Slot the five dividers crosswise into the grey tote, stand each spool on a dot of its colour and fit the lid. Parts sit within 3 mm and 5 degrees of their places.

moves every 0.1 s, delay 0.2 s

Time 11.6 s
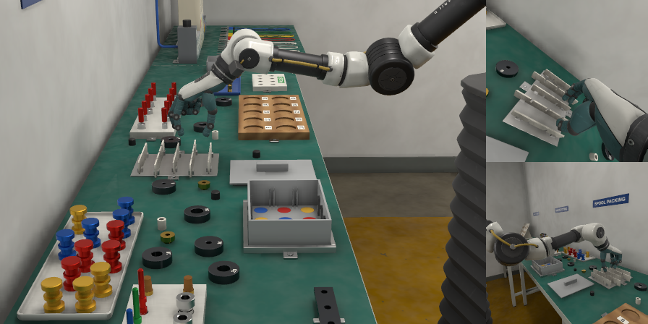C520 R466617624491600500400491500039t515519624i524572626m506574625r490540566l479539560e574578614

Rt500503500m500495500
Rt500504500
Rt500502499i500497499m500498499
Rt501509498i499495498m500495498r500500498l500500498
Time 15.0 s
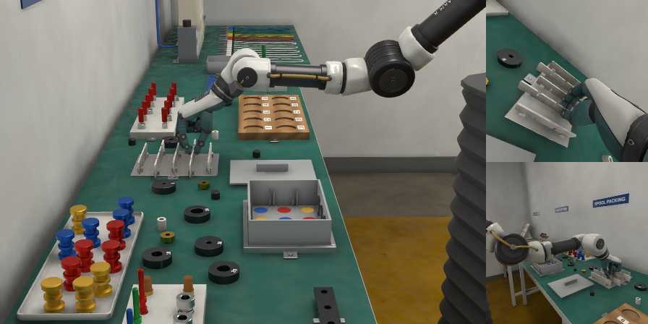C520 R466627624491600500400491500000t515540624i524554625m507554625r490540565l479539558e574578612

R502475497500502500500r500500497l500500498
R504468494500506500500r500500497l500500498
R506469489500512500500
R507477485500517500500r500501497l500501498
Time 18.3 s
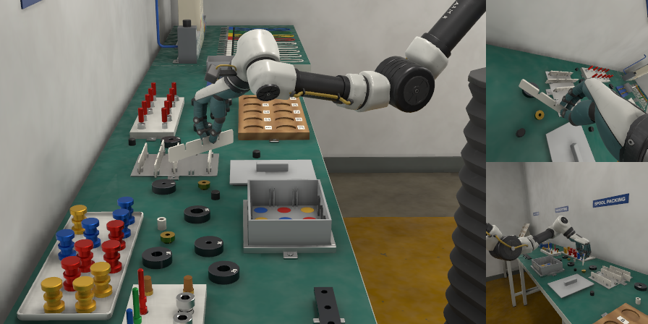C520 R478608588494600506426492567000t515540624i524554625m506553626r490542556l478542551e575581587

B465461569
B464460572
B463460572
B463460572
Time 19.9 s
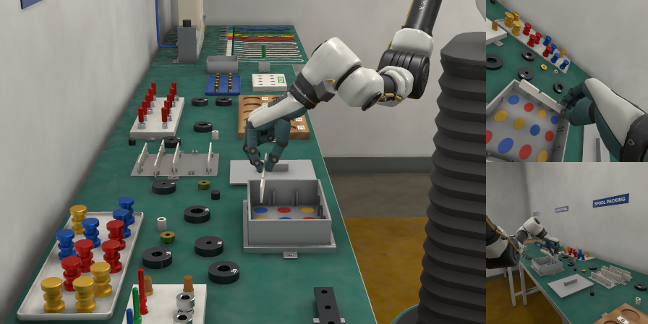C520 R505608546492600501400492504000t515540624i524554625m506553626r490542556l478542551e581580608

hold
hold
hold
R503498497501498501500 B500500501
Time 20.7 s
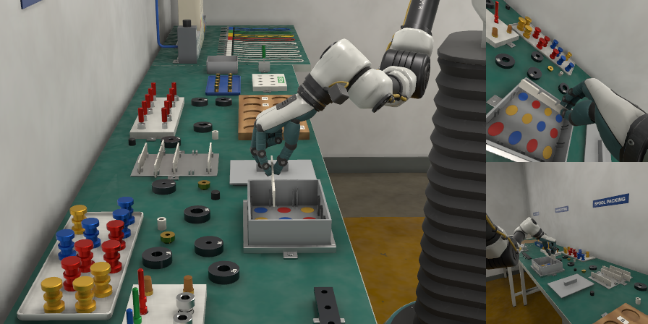C520 R508609543491600501400491498000t515540624i524554625m506553626r490542556l478542551e581580609

R502504500
R501501500
hold
hold
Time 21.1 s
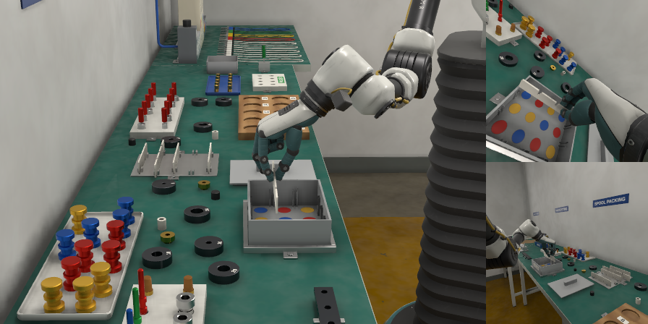C520 R509611542491600502400491497000t515540624i524554625m506553626r490542556l478542551e582580608

hold
hold
hold
R501498501
R501498502
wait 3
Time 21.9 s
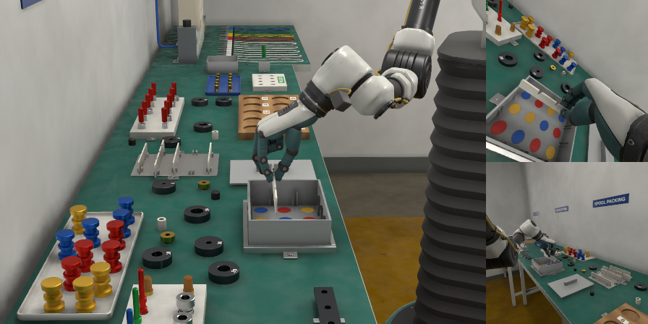C520 R509611542491600501400491497000t515540624i524554625m506553626r490542556l478542551e582580608

R502500501497499501500
R502501502494499501500
R502504502
R501505502497500500500
R501506502
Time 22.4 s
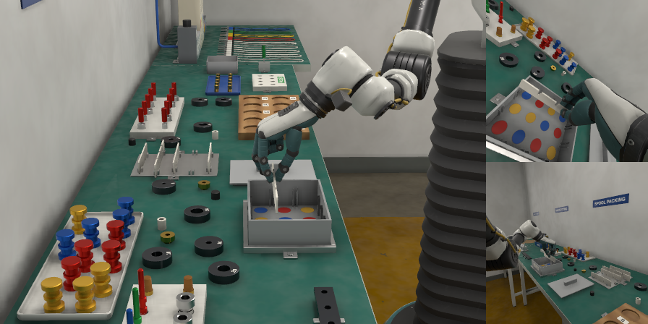C520 R509612542490599498401490497000t515540624i524554625m506553626r490542556l478542551e582582610

R501505502
R501504502
R501503501501500500500
R502504500502500500500
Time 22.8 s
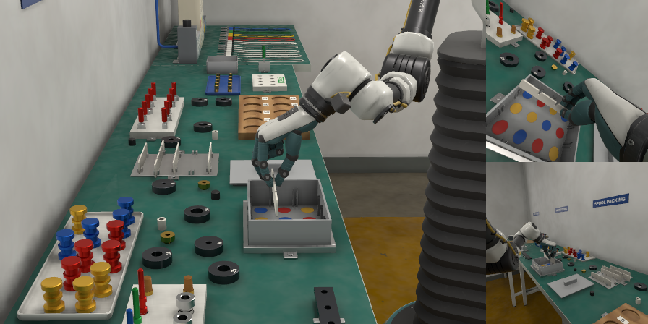C520 R509614543490599495401490497000t515540624i524554625m506553626r490542556l478542551e583583612

R502504498504500500500
R502505498504500500500
R501504499503500500500
R501505500
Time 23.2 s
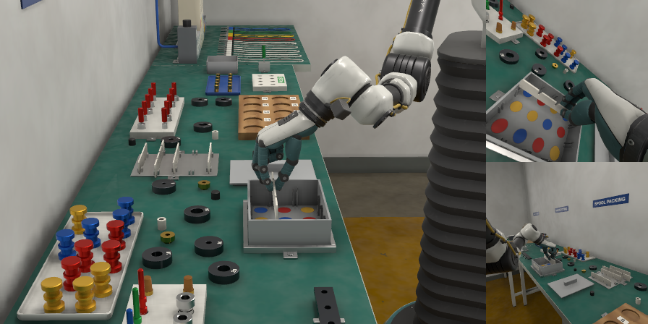C520 R509617543491600498401490497000t515540624i524554625m506553626r490542556l478542551e583583611

R501505500
R501503500
hold
hold
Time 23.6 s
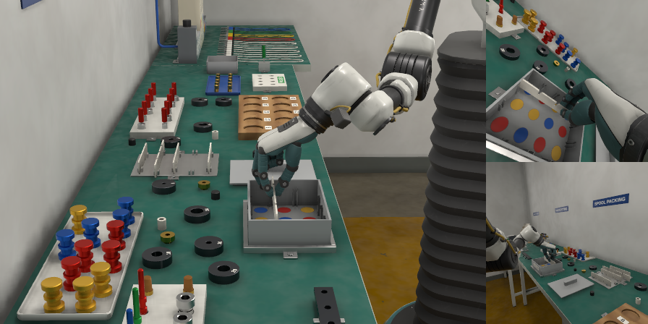C520 R509619543491600501400491496000t515540624i524554625m506553626r490542556l478542551e583582610

R501504501
R501509501
R501515501
R501515500
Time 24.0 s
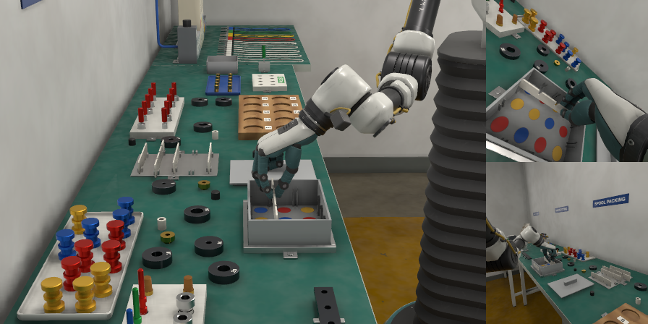C520 R509620543491600501401491496000t515540624i524554625m506553626r490542556l478542551e583582610

R502513501
R502509500
hold
hold
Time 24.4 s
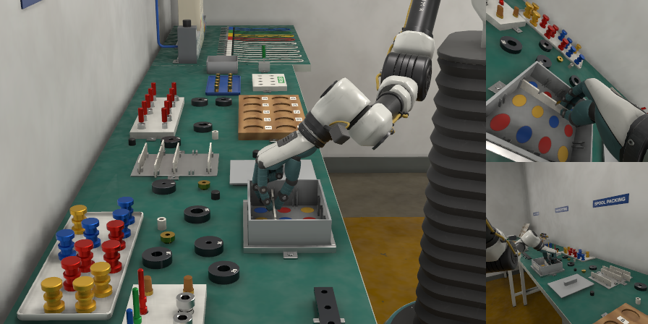C520 R509626542491600501400491496000t515540624i524554625m506553626r490542556l478542551e583582611

hold
Rt500506498i499498499m500496498r500501500
Rt500499500i500499500m500499500r500500499
Rt500498500i500502500m500502500r500499500
Rt500496500i500504500m500504500r500499500
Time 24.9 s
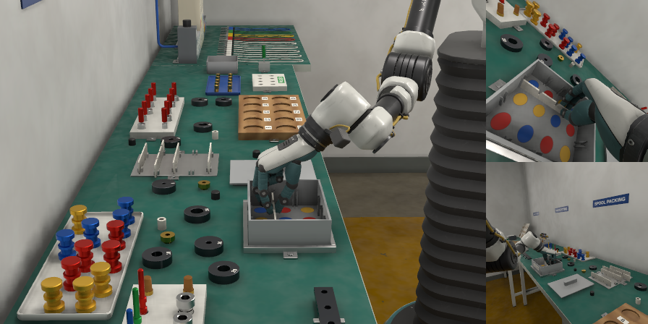C520 R509627542491600501401491496000t515540624i524554625m506553626r490542556l478542551e583582610

Rt500494500i500507500m500507500r500499502l500499501
Rm500506500r500499503l501497503
R501498501i500502501r500499507l500499504
Rl500499503
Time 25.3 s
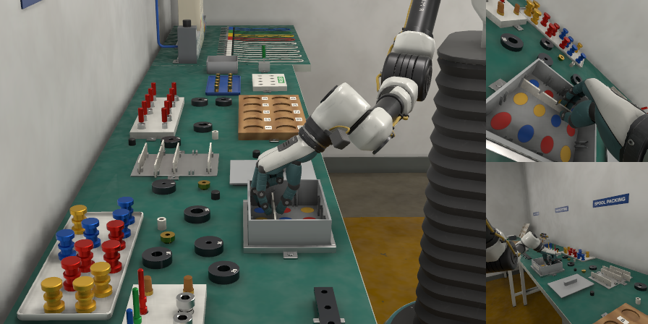C520 R509628542491600501400491496010t515535624i524560625m506559626r490541557l478541551e583582611

R501493501i500499500l500501504
R501484501r500500502l501499504
R501472500r500500502l501499504
R501463500m500499500r500500502
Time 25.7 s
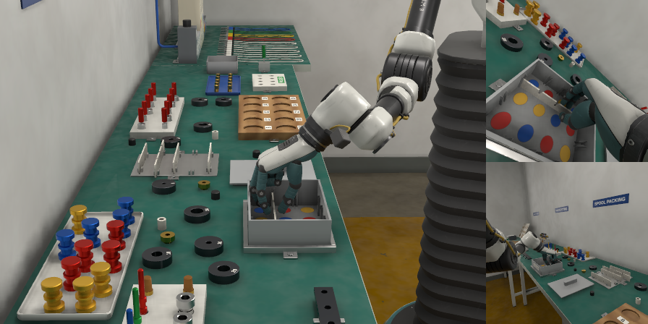C520 R509627543491600501400491496013t515533624i524560625m506561626r490540563l478540556e583583611

R495463508r500500502
R485473521
R473485536
R467494545
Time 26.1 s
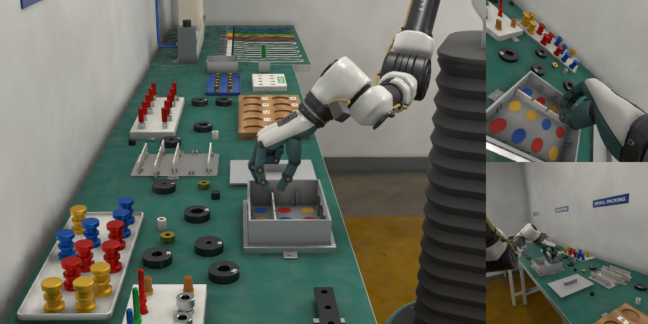C520 R508615544490600500401491496013t515533624i524560625m506560626r490540566l479539559e582582610

R463497549
R464499550
R463498549500501500500
R464499549
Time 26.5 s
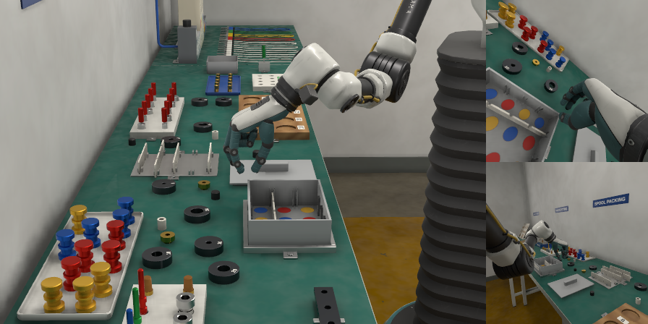C520 R495613560491600500400491496013t515533624i524560625m506560626r490540566l479539559e573585622

R463499550
R464500550
R463500550
R463500550
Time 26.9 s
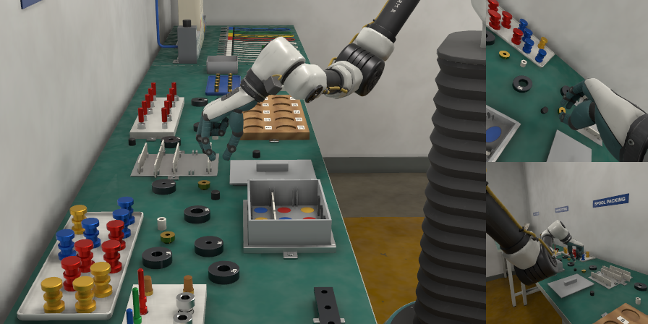C520 R481614579491600500400491497013t515533624i524560625m506560626r490540566l479539559e562585639

R463500549500501500500
R463500549
R463500549499501501500
R464500549
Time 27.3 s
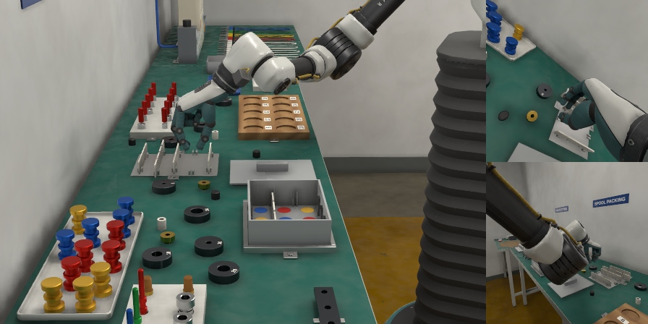C520 R467614597491600501400491498013t515533624i524560625m506560626r490540566l479539559e551579656

R465500548
R468500544500501500500
R475503535
R484507522
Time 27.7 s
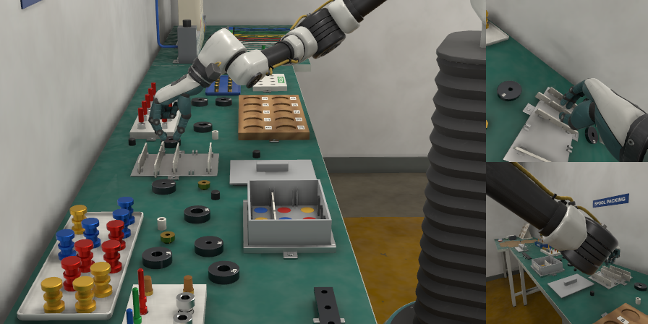C520 R453615615491600500400491498013t515533624i524560625m506560626r490540566l479539559e544569670

R493509510
R499508503
R501504501
R502501500
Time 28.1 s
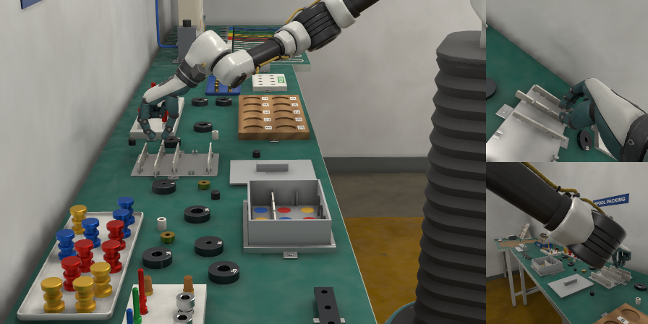C520 R447618623491600500400491499013t515533624i524560625m506560626r490540566l479539559e541566673

hold
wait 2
R503506501
R504514502
R504520502
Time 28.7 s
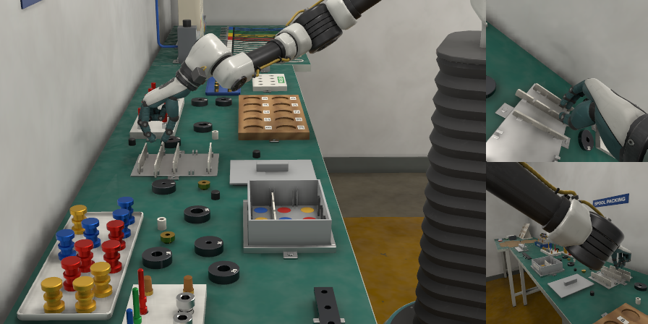C520 R447620623491600500400491499013t515533624i524560625m506560626r490540566l479539559e542567672

R502517501
R502511500
hold
hold
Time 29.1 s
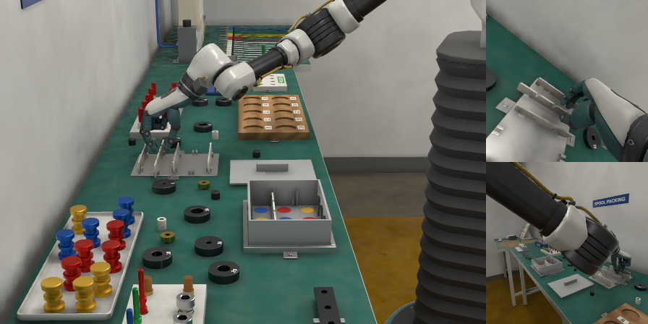C520 R447626624491600500400491499013t515533624i524560625m506560626r490540566l479539559e544570670

hold
Rt500505500i500495500m500494500
hold
Rt500505500i500495500m500494500
Rt500505500i500495500m500494499
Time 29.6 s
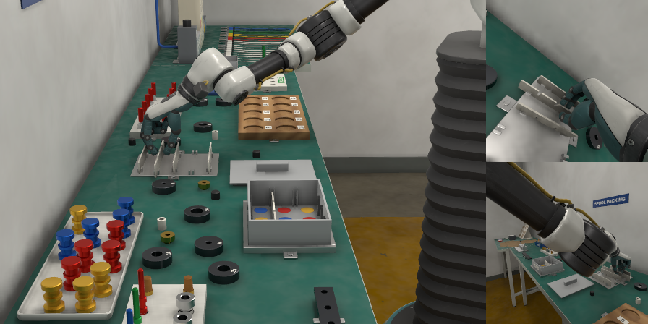C520 R448628624491600500400491499011t515533624i524560625m506559626r490540566l479539559e544570669

R501496500t500505500i500495500
R501489500t500502499i499499499m500498499
R502479499t501506497i499499498m500497498r500500499l500500499
R508469493t501511496i498497498m499495497r500500497l500500497
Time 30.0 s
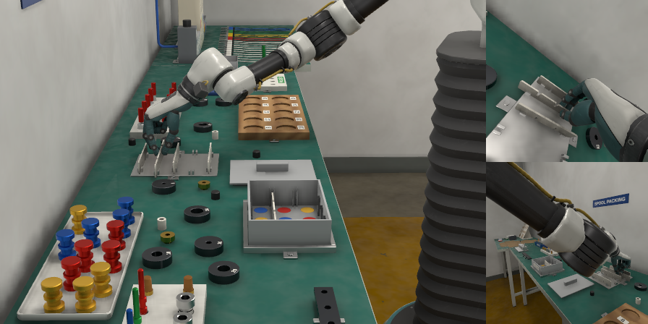C520 R448627624491600500400491499000t515538625i524554626m506553626r490540566l479539559e544570669

R516466484t502512496i499496499l501500497
R527472472t501511496r500500497
R536481461i499494498r500500497l501501497
R542489455
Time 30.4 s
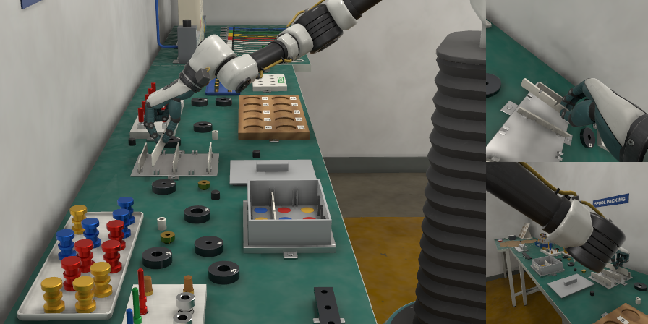C520 R450619622490600500400490499000t515539624i523554625m506553625r490540564l479539557e542567674

R542491453i499495498r500500497
R542492454r500500497l500500498
R543493454
R543493454
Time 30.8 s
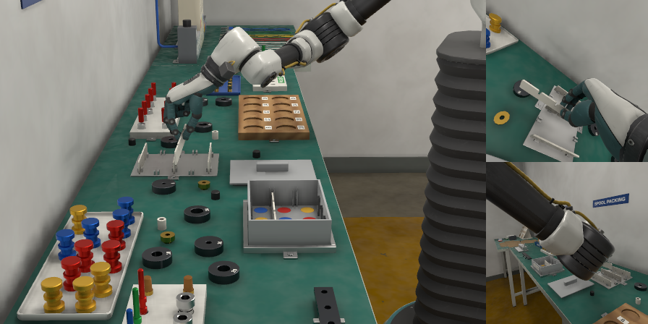C520 R463613606490600500400490499000t515539624i523553625m506553625r490540560l479540554e546573668

R542493454r499501498l500501499
R542492454
R542493454
R543493455r500502499l500501499
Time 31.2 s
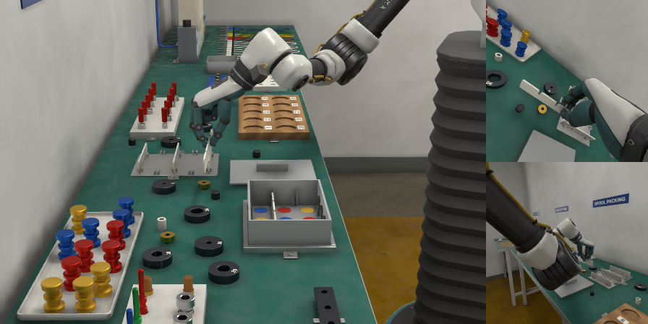C520 R479611589490600500400490499000t515539624i524554625m506553625r490540558l479540553e556583653

R543494455
R542495455
R542496455
R543496454
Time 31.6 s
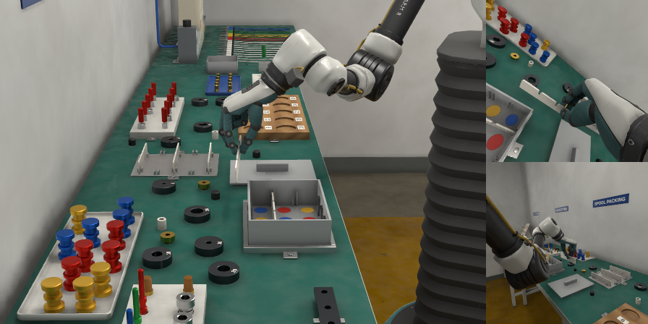C520 R495609572491600500400491499000t515539624i524554625m506553625r490542556l478541551e569588634

R542496455
R539496458
R535498464t500510496r500501499
R525503475
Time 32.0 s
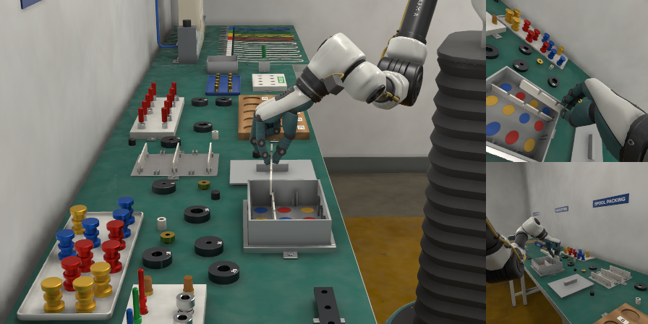C520 R510608554491600500400491499000t515539624i524554625m506553625r490542556l478542551e582587618

R515508485
R506509495
R503506498
hold
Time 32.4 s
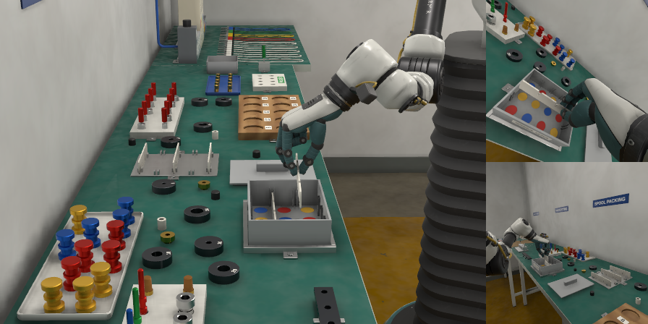C520 R520609543491600500400491499000t514539624i523553625m506553625r490543556l478542551e590584610

hold
R501498501
hold
hold
R501500501495498501500
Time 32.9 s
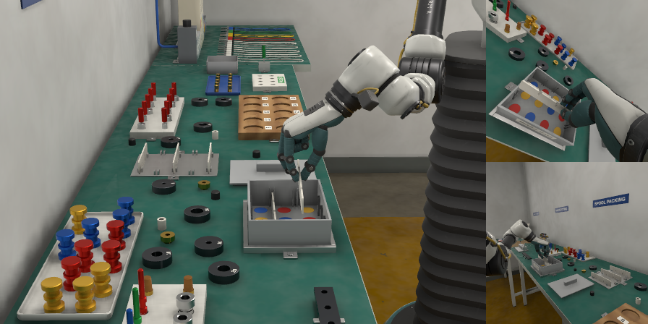C520 R520611543491600500400491499000t514539624i523553625m506553625r490543556l478542551e590584610

R500502501491497502500
R500505502491497502500
R500505502
R501505502
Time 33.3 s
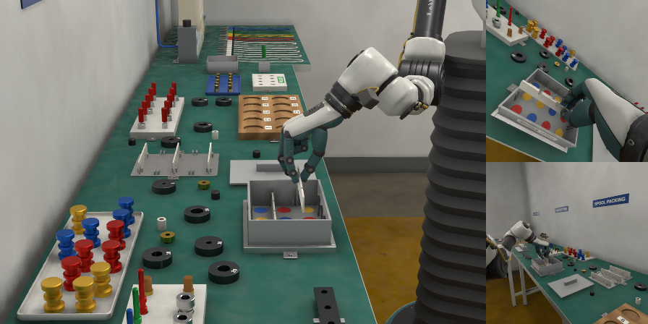C520 R520612543489599493401489497000t514539624i523553625m506553625r490543556l478542551e591586612

R501504502
R501504501
R501504501501500501500
R501505500502500501500
